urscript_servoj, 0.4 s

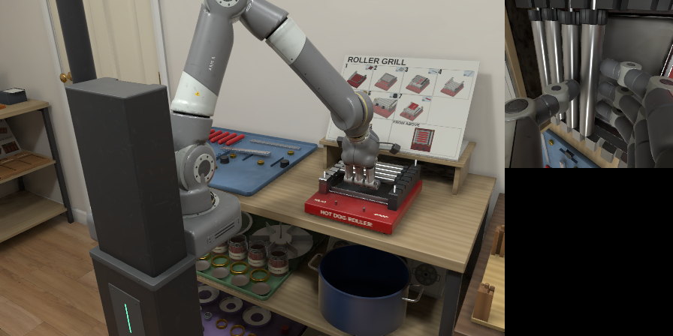R joints -1 20 -47 126 64 46 60, 527 -261 93, 57 5 -82, -82 -6 -57, 23, tips 0 -24 174, 30 22 178, 0 22 178, -30 22 178. Torso joints 697. Base. Camera -592 -725 620, 72 58 -39, 61 -79 -5
servoj([-0.0177, 0.3426, -0.8247, 2.2064, 1.1120, 0.8078, 1.0556])
rq_move(217)
set_thumb([0.000, -0.024, 0.174])
set_index([0.030, 0.022, 0.178])
set_middle([0.000, 0.022, 0.178])
set_ring([-0.030, 0.022, 0.178])
set_torso([0.697])
set_base([0.000, 0.000, 0.0000])

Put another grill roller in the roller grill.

servoj([-0.1050, 0.2396, -0.8810, 2.2032, 0.9489, 0.7810, 1.2340])
rq_move(219)
set_thumb([0.000, -0.024, 0.175])
set_index([0.030, 0.021, 0.178])
set_middle([0.000, 0.021, 0.178])
set_ring([-0.030, 0.021, 0.177])
set_base([0.000, 0.000, 0.0001])
